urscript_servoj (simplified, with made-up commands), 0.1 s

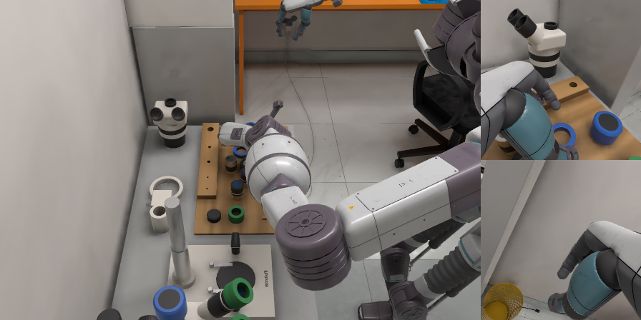R joints 125 121 -106 130 -118 48 -152, 441 -600 1054, 18 -3 -98, 97 -17 18, 15, tips 22 33 154, 23 83 155, 9 55 93. L joints 99 25 -105 110 31 -42 108, 610 -206 911, -15 -54 -83, -96 26 0, 44, tips 22 -14 153, 22 -102 155, 8 -54 93. Torso joints 497. Base. Camera 618 868 1893, 0 -71 -70, -100 1 0
right: servoj([2.1818, 2.1111, -1.8534, 2.2768, -2.0582, 0.8392, -2.6608])
right: rq_move(223)
right: set_thumb([0.022, 0.033, 0.154])
right: set_index([0.023, 0.083, 0.155])
right: set_middle([0.009, 0.055, 0.093])
left: servoj([1.7222, 0.4418, -1.8250, 1.9187, 0.5375, -0.7253, 1.8864])
left: rq_move(161)
left: set_thumb([0.022, -0.014, 0.153])
left: set_index([0.022, -0.102, 0.155])
left: set_middle([0.008, -0.054, 0.093])
set_torso([0.497])
set_base([0.000, 0.000, 0.0000])

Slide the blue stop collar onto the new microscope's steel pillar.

right: servoj([2.1818, 2.1105, -1.8536, 2.2770, -2.0590, 0.8396, -2.6599])
right: set_thumb([0.021, 0.033, 0.154])
left: servoj([1.7111, 0.4417, -1.8247, 1.9126, 0.5275, -0.7220, 1.8857])
left: set_index([0.022, -0.103, 0.155])
left: set_middle([0.008, -0.054, 0.094])
set_base([0.000, 0.000, 0.0001])
